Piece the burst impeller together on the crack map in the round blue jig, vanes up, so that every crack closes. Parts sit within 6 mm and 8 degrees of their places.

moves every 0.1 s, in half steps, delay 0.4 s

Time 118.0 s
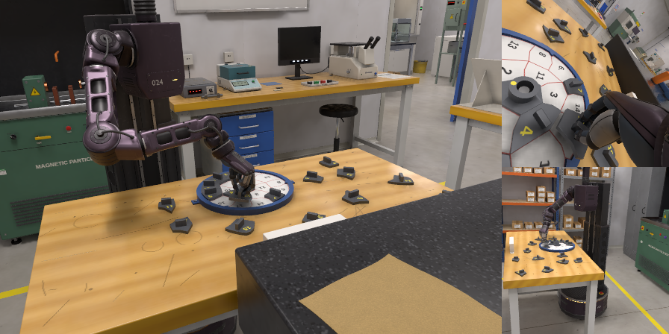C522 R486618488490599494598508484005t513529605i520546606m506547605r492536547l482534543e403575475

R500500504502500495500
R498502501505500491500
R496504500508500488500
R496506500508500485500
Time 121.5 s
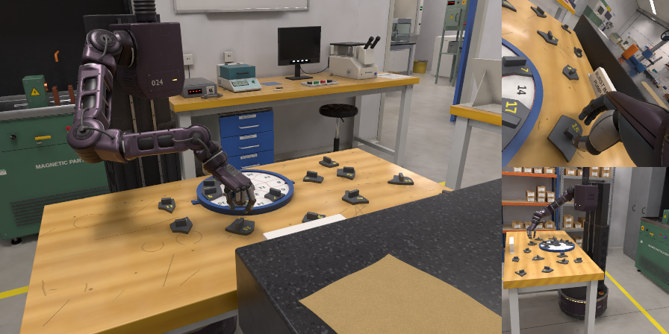C522 R485616460500600500591500459025t512521605i520558606m506558605r492534555l482533550e397572471

hold
hold
R498512505t500502500i500498500m500499500
R499524507t501507499i499496499m500497499
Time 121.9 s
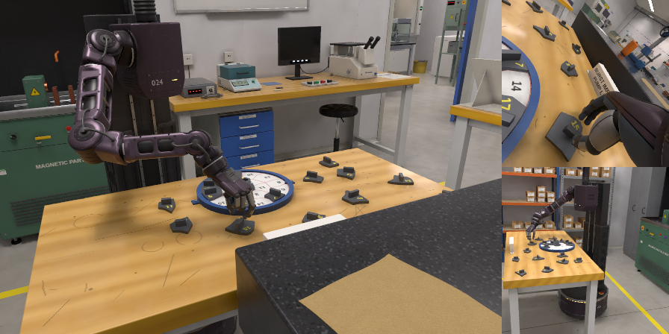C522 R485618459500600500591500458025t512521605i520558606m506558605r492534555l482533550e397572472

R499530507t500505500i500494500m500495500
R500526504t500504500i500494500m500495500e499504503
R499520503t500503500m500495500
R500512500t500503500i500494500m500495500
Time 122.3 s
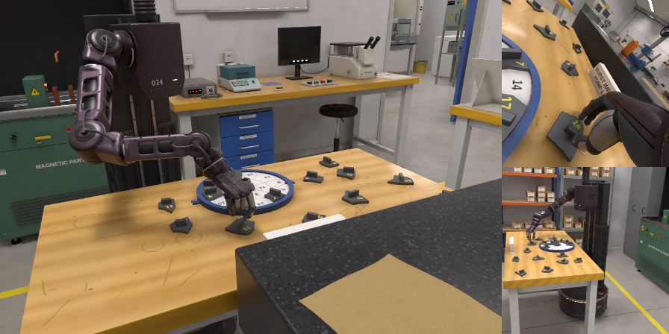C522 R485620460500600500591500458021t513523604i520557605m506557605r492534555l482533550e397573472

Rt500504500i500499500m500495500
Rm500495500
Rt500499500
Rt500504499i499495499m499498499
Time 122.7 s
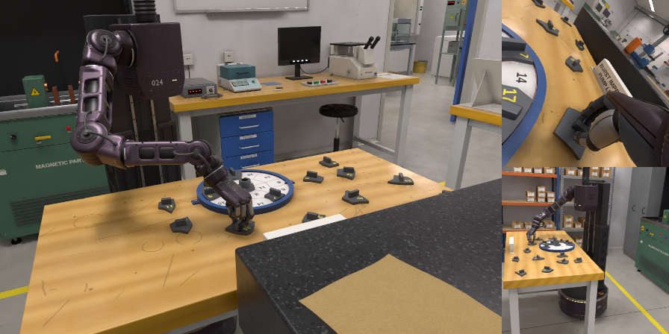C522 R485624460500600500591500458011t513528604i520551606m506551605r492534555l482533550e397574473

Rt500509497i499493498m499497498r500500498l501500498
Rt501513496i499492498m499496497
Ri499494498r500500498
R501494502i499494498m500495498r500500498l500500498
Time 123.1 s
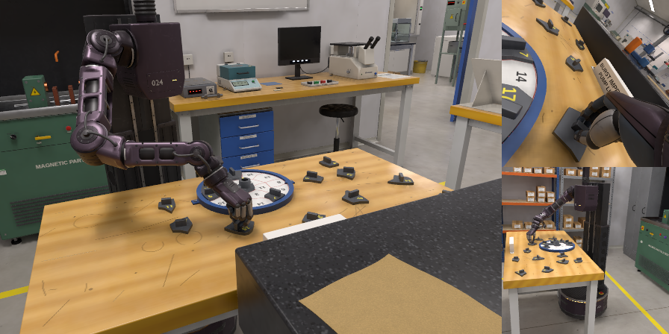C522 R485625460500600500591500458009t513528605i520550606m506548606r492534555l482533550e397574473

R499482503r500500498
R498466510497504499500r500500498l500500498
R492452521497508497500
R484446542495512498500r499500498l501501498
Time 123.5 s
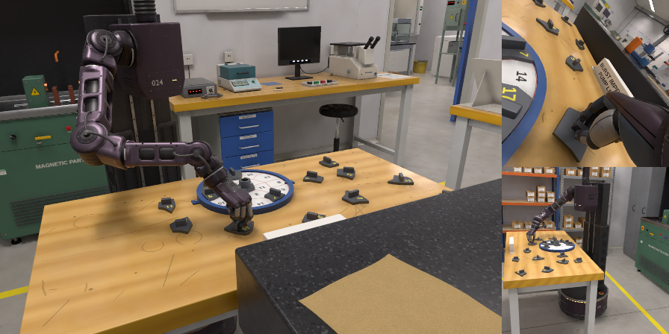C522 R485625460500600500591500458006t513529604i520548605m505548605r492534553l482533547e397574473

R477442564494514496500
R474452572492512497500
R475470565492510497500r500501498l500500498
R479486554496508500500
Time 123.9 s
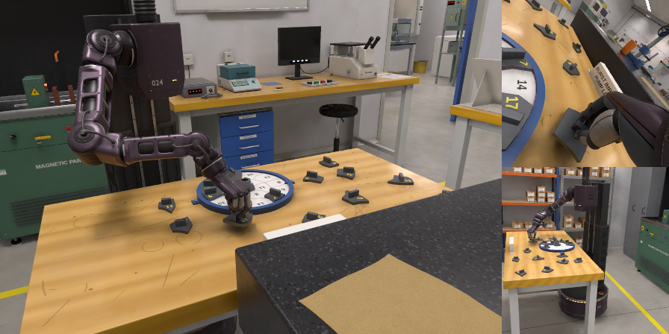C522 R484618462501600498589499455006t513529604i520548605m505548605r492534551l482533546e396573472

R482490552496508500500e497508508
R487488552495506498500e513460465
R490492553495506498500e538402425
R486498546497506499500r500501499l500501500e566358410
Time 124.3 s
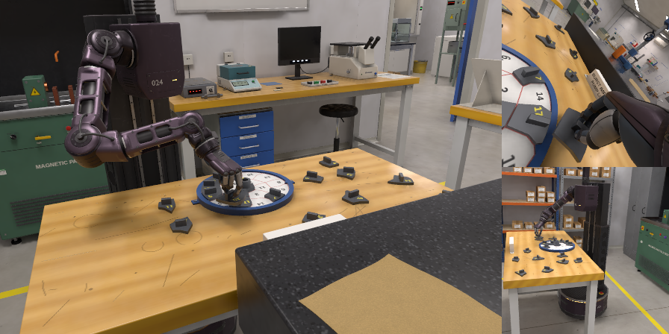C522 R479610476502600493585494448006t513529604i520548605m505548605r492535548l482534543e392577475

R482502542498506501500e596336427
R478502539496506502500e624330458
R479504532496508502500e634344493
R481508526496508502500e630372523
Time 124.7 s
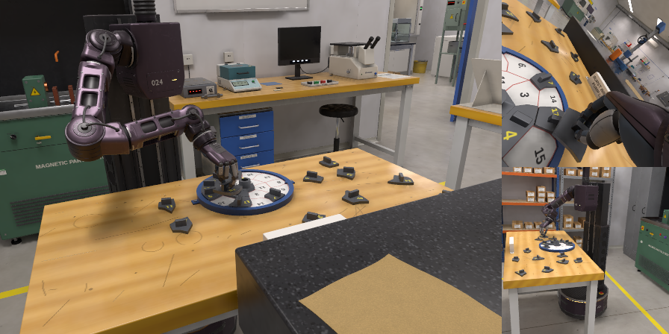C522 R477609486504599490583491444006t513529604i520548605m505548605r492535548l482534543e399563465

R488510517496506502500e597418532
R492512510496504502500e559464528
R495514504e524494513
R499512503
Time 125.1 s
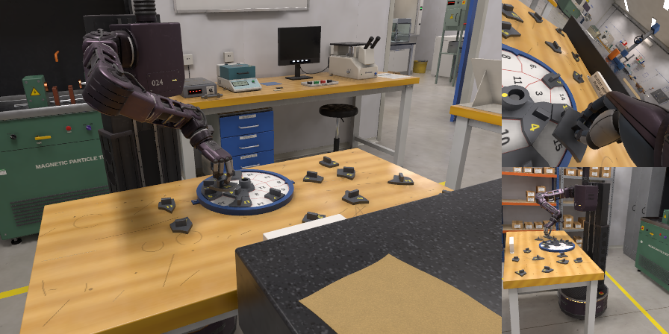C522 R473610492504599487580489441006t513530604i520548605m505548605r492536547l482535543e422534461

R501508502
hold
hold
hold
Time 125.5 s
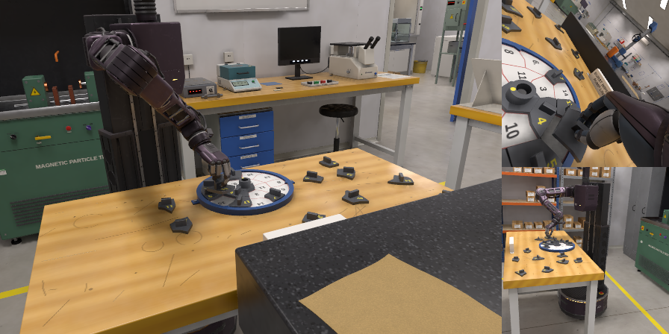C522 R472613493503599486579489440006t513530604i520548605m505548605r492536547l482535543e430530465

R502508504500500496500
R503518505501498493500
R502524504
R501522502
R501518502
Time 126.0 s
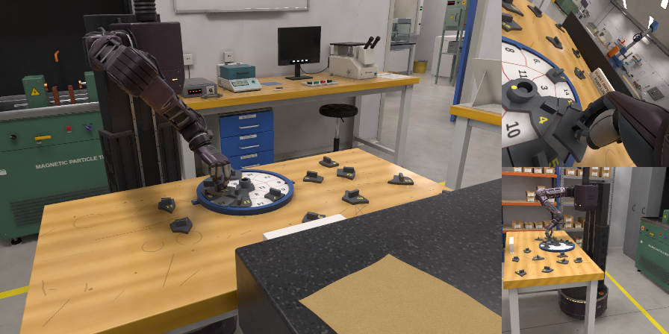C522 R472613493503599486579489440006t513530604i520548605m505548605r492536547l482535543e430531465

R500512504
R502506508
R502500508
R501500506504500500500
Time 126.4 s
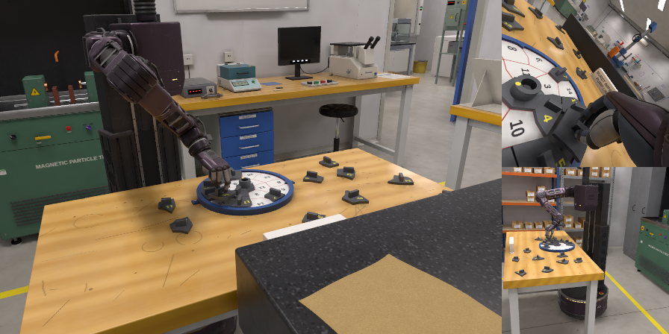C522 R472618493506599487579487440006t513530604i520548605m505548605r492536547l482535543e429535465

R501502502510500502500
R502504499515500504500
R501506497517500503500
R500508496515500504500e472506487
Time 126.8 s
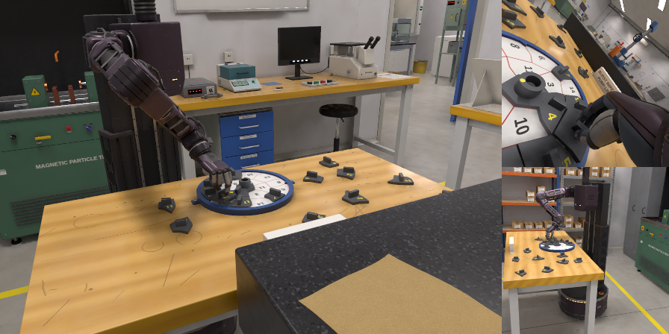C522 R472619494506599487579487440006t513530604i520548605m505548605r492536547l482535543e429537466

R500510496510500502500t501509497i499495498m500496498e474508488
R501506497505500502500t500503499i500498499m500499499e484510494
Rt500499500i500501500m500501500
Rt500497500i500503500m500503500
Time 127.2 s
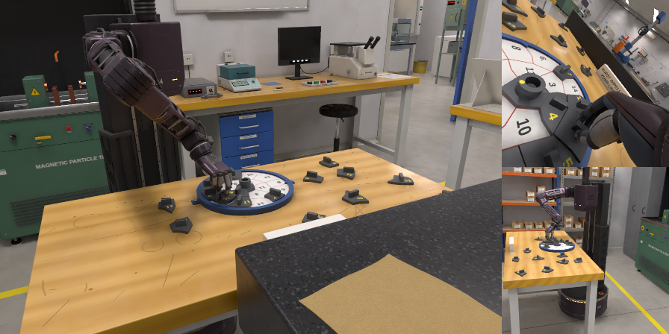C522 R472620494504600497579495439006t513530604i520548605m505548605r492536547l482535543e425536463

Rt500496500i500505500m500505500
hold
Ri500504500r500499502l500499502
Ri500502500r500498505l500498505
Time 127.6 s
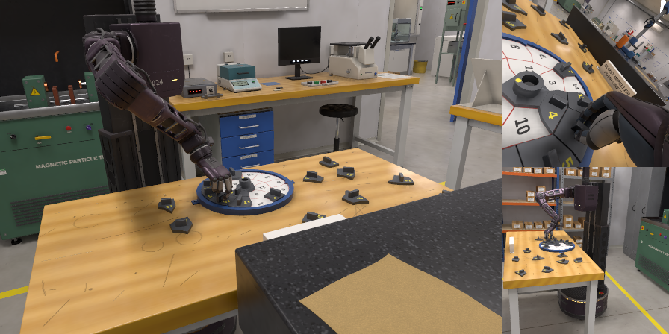C522 R472622493503600500579498439008t513528604i520549605m505549605r492536547l482535543e423537462

Rr500500504l500499504
Rr500500502
Rr500500502l500500501
Rl500500501
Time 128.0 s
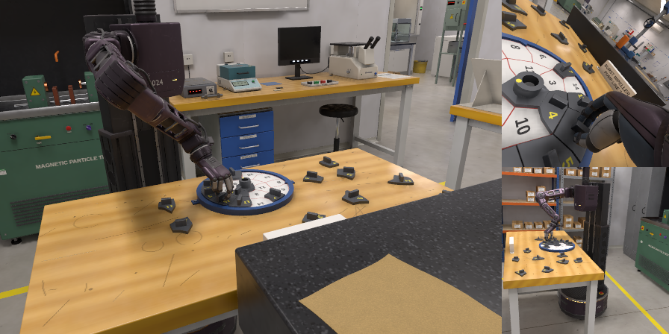C522 R472621493503600500579498439016t512525604i520554605m505554605r492535548l482534544e423537462

hold
Rr500500502l501500501
R501490502l501500501
R501476502r500500502l500500501e483498492
R508460503500498500500l500500501e482490491
R520454506500494500500l500500501e497474495
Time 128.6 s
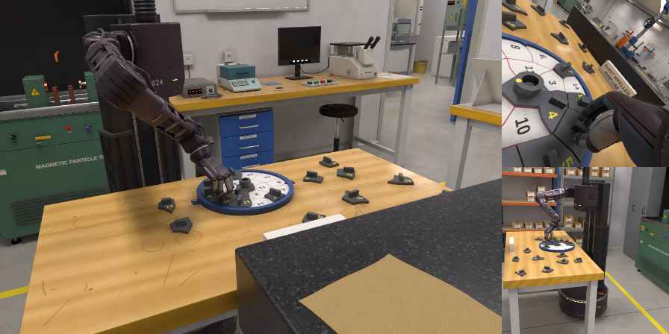C522 R472621493503600500579498439017t512525604i520554605m505554605r492534553l482533548e423537462

R543450511498488501500t500496500i500504500m500504500
R568450515499480503500
R585450518500476504500
R598448521500474504500e557444529
